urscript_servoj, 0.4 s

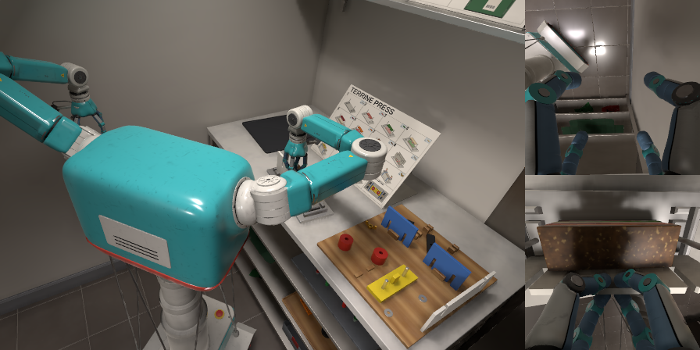R joints 81 60 -72 104 -85 92 63, 448 -239 120, -5 -5 -100, -100 4 5, 10, tips 0 -11 123, 12 0 122, 0 12 123, -12 0 123. L joints 40 135 -50 127 -59 68 103, 250 505 189, 0 0 -100, -7 100 0, 89, tips 0 51 123, 51 0 123, 0 -51 123, -51 0 123. Torso joints 437. Base. Camera -486 -428 831, 74 25 -62, 36 -93 6
servoj([1.4191, 1.0398, -1.2497, 1.8181, -1.4843, 1.6005, 1.1072]) # right
rq_move(235) # right
set_thumb([0.000, -0.011, 0.123]) # right
set_index([0.012, 0.000, 0.122]) # right
set_middle([0.000, 0.012, 0.123]) # right
set_ring([-0.012, 0.000, 0.123]) # right
servoj([0.7009, 2.3540, -0.8705, 2.2138, -1.0324, 1.1845, 1.8028]) # left
rq_move(75) # left
set_thumb([0.000, 0.051, 0.123]) # left
set_index([0.051, 0.000, 0.123]) # left
set_middle([0.000, -0.051, 0.123]) # left
set_ring([-0.051, 0.000, 0.123]) # left
set_torso([0.437])
set_base([0.000, 0.000, 0.0000])

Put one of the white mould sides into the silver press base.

servoj([1.3901, 1.0504, -1.2485, 1.8386, -1.5098, 1.5588, 1.1094]) # right
rq_move(255) # right
set_thumb([0.000, -0.003, 0.118]) # right
set_index([-0.001, 0.000, 0.116]) # right
set_middle([0.000, -0.002, 0.115]) # right
set_ring([0.000, 0.000, 0.116]) # right
rq_move(74) # left
set_thumb([0.000, 0.052, 0.123]) # left
set_index([0.052, 0.000, 0.123]) # left
set_middle([0.000, -0.052, 0.123]) # left
set_ring([-0.052, 0.000, 0.123]) # left
set_base([0.000, 0.000, 0.0002])
